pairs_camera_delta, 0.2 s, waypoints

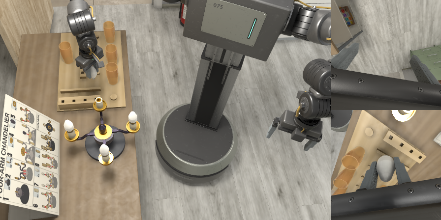R -311 -161 1438, -7 53 85, -61 65 -46, 34. L 387 96 1061, -6 53 85, 94 32 -13, 110. Base. Camera 1369, 6 -53 -85

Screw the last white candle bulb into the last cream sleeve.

R: position x=+32 y=+62 z=-71 rotation rx=+1.9 ry=-14.4 rz=-23.3 grip=-6 | L: position x=+0 y=+1 z=+0 rotation rx=+0.0 ry=-0.1 rz=+0.1 | base forward=+0 left=+0 turn_left=+0.0
